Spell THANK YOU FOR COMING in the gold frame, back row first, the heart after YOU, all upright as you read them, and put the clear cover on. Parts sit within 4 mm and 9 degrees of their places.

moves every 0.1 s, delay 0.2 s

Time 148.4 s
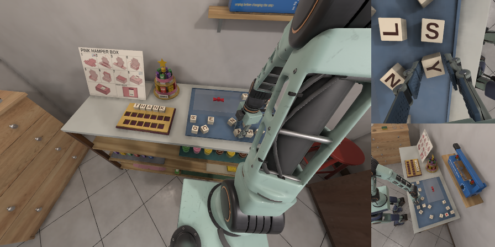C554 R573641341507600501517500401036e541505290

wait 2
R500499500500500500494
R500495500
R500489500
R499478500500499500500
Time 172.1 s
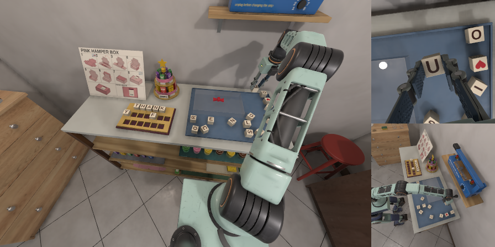C554 R605622412500598518600499502033e568534320

R441500486499502501500
R440500486499502501500
R441500487
R441500487500501500500
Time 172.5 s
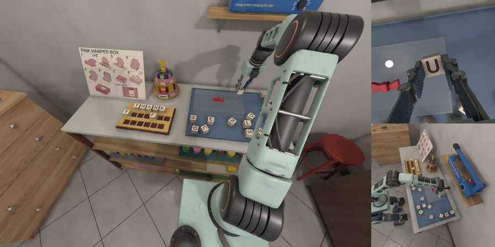C554 R579622406501598518600500498033e555522313

R441500487500502500500
R440500487499502501500
R442500487499502501500
R442500487
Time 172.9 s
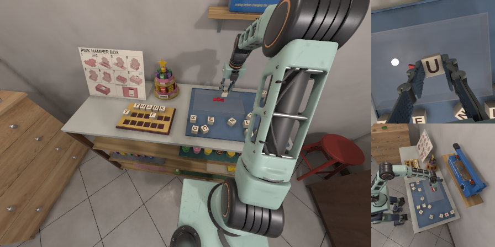C554 R553622400501598518600499496033e543515308

R442499487500501500500
R441500487500502500500
R441500486
R442500487500501501500
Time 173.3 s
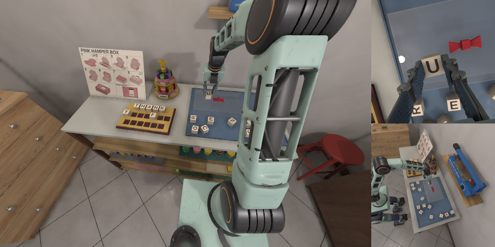C554 R528622394502598518600500494033e533513304

R442500487499502501500
R441500487
R441500487500501500500
R441500487501502501500
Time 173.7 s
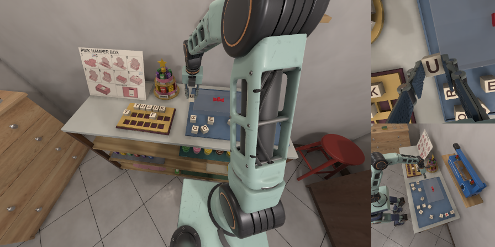C554 R502622388502599517600500491033e523513302

R440500487
R440500487500501501500
R442500487500502500500
R442500487
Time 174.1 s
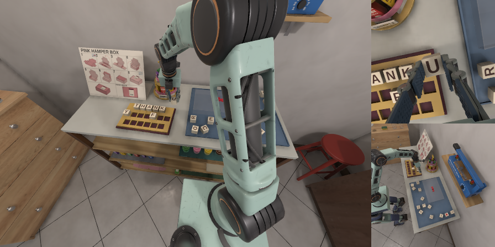C554 R476622383502598518599500489033e512515301

R440500486500501500500
R442502487500502501500
R443506488500502501500
R450513489
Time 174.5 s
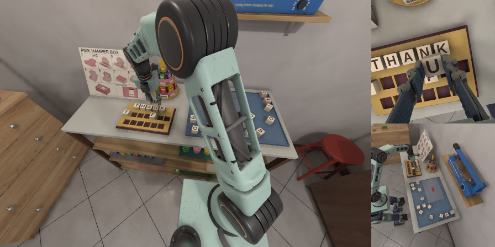C554 R450622376503598517599500486033e499521302

R462521492
R476523495500501501500
R489517498
R497509499
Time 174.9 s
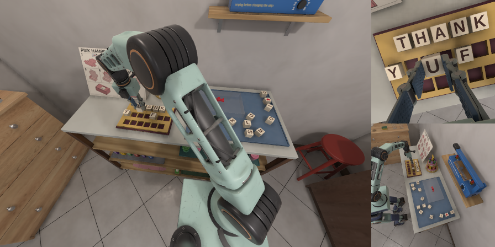C554 R431629372503599517599499484033e488530304

hold
R500501500
hold
hold
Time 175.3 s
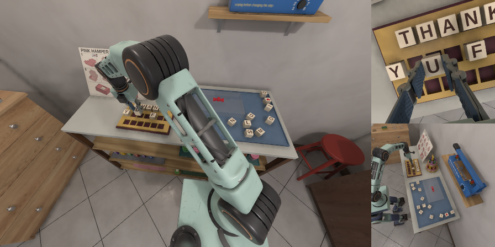C554 R429633372502599517599500484033e487531304

hold
R501503500
R501505500
R501505500
R501505500
R500505500
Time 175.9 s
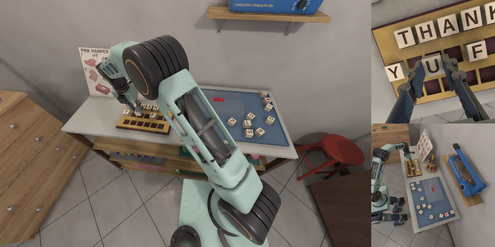C554 R429634372502599517599500484033e487532304

R500505500
R500505500
R500505500
R500505500
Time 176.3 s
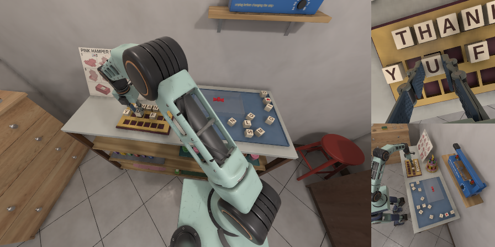C554 R430636372502599517599500484033e487532305

R500504500
R500504500
R500505500
R500506500
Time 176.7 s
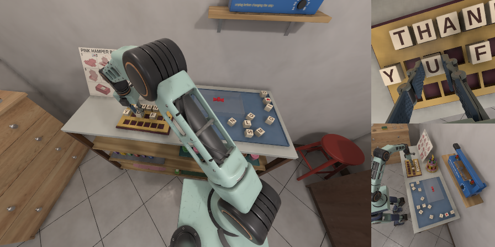C554 R430638372502599517599500484033e486533305

R500504500
hold
hold
R500500500500500500510
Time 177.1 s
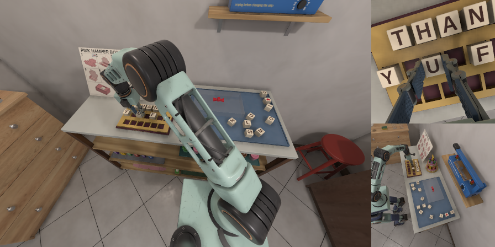C554 R430640372502599517599500484033e486534305

hold
hold
hold
R500498500
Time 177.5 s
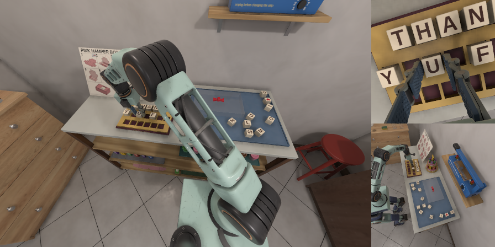C554 R430640372502599517599500484043e486534305

R500493500
R503485500
R508478500
R519479499500501500500
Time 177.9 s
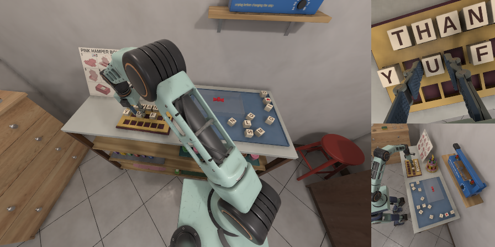C554 R430638372503599517599500484043e487532305

R535489498499503500500e523480497
R549496498498504500500
R556499498498505500500
R558500497498505500500
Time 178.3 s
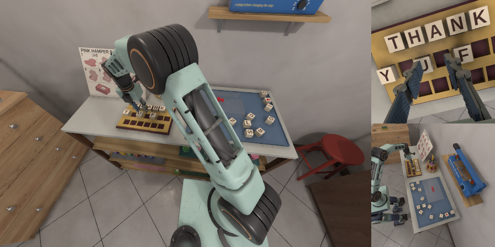C554 R441631371503599516598501481043e496523303

R559500497498505500500
R561500497498505500500
R561500497498505500500
R560500497498505499500
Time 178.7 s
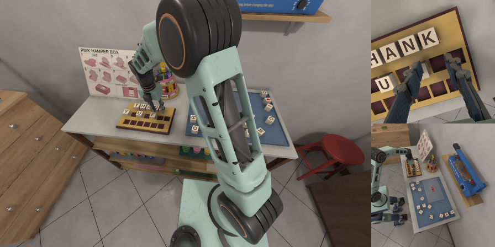C554 R467631370503599514596501474043e509514299

R559500497498505499500
R559500497498505500500
R559500497498505500500
R560500497498505500500
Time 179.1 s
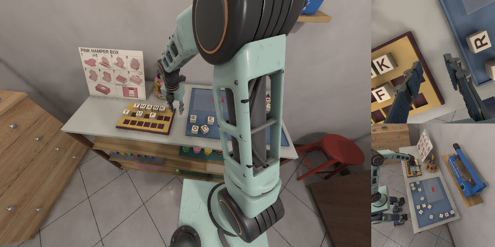C554 R493631369504599511594500466043e521509296

R560500497499505500500
R560500497499504500500
R559500497498505500500
R560500497498505500500
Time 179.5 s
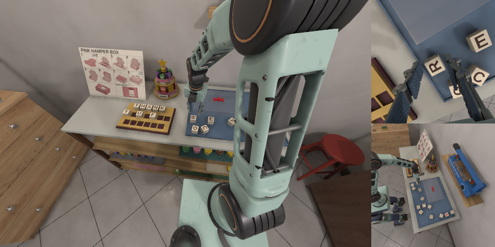C554 R519631368503600509592501460043e530507293

R560500497498505500500
R560500497498505500500
R559500498499505500500
R559500497499505500500
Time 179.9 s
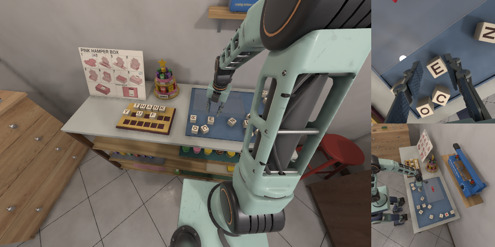C554 R545631367503600506588500453043e539507294

R561500497499505500500
R559500498499505500500
R560500497498505500500
R561500497498505501500
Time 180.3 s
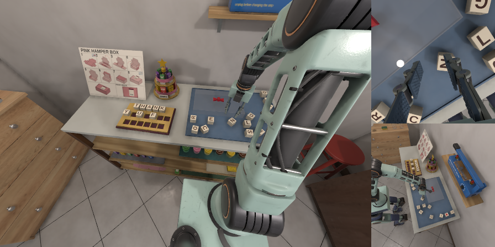C554 R571631366502600504585501447043e548509297

R561501497499505501500
R560501497499505500500
R560500497499505500500
R557500498499505500500
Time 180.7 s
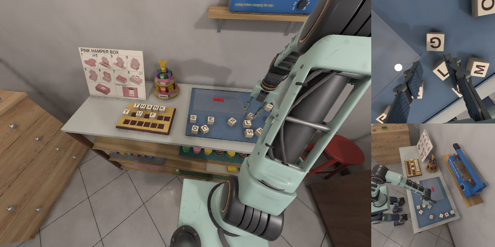C554 R598631365501600502580501441043e559514302

R550501498499504500500
R537503499500503500500
R522506499
R510506499
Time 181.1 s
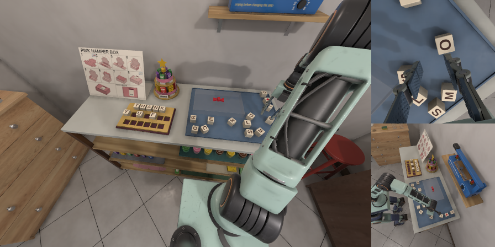C554 R621631364500600500576500435043e570521306

R503503500
hold
hold
hold
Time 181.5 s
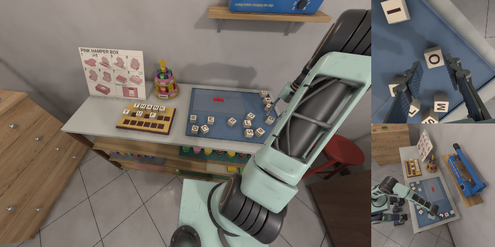C554 R625633363500600500576501435043e572523307

R502505500
R503510500
R502514501
R501514500
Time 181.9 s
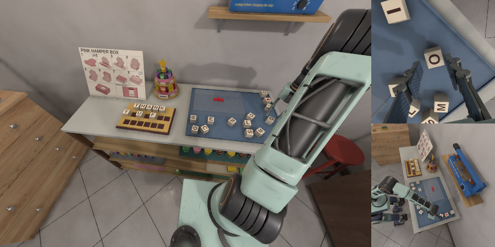C554 R625635363500600500576500435043e572524307

R500512500
R500509500
R499506500
R499503500500500500485
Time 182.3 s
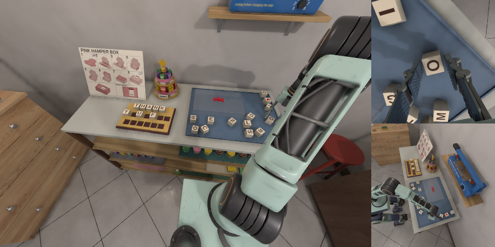C554 R626640364500600500576500435043e574526309

hold
hold
hold
hold
